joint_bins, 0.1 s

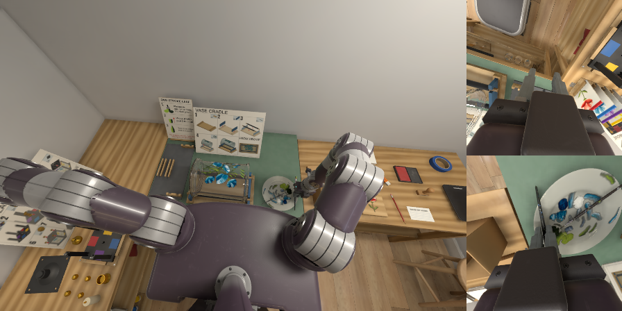R joints 28 72 32 79 -94 -5 -114, 338 -314 53, -1 10 -99, -1 99 10, 9. L joints 83 54 27 119 -3 -20 110, 94 418 163, 1 0 -100, -17 98 -1, 36. Torso joints 947. Base. Head 6 60. Camera 8 7 1006, 49 5 -87, 10 -100 0

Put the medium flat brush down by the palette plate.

128 133 125 126 127 128 129 22 128 128 128 128 128 128 128 97 128 128 128 128 128 128
